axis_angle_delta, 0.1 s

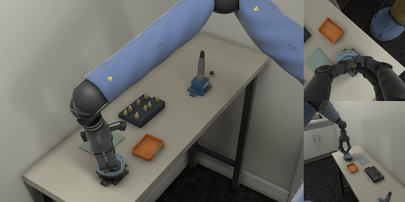R 673 200 86, -2 -28 -96, -80 58 -15, 6, tips 0 -15 176, 15 12 177, -15 14 178. Base. Camera -181 796 1126, 59 -52 -62, -67 -75 0

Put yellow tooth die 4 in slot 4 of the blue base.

position: 0.0 0.0 -0.1; rotation: -0.95 0.27 0.14 0.1; gripper: 0.5; thumb: 0.0 0.0 0.0; index: 0.0 0.0 0.0
base: 0.0 0.0 0.0
